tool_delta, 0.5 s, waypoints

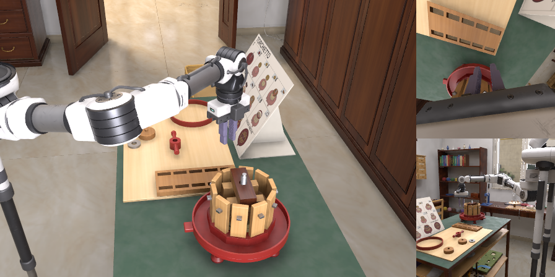R 66 669 995, 2 100 -1, 78 -1 63, 20. Base. Camera 858, 1 56 83, 100 -2 0

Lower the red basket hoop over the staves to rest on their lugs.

R618530528499501430500 B500500500
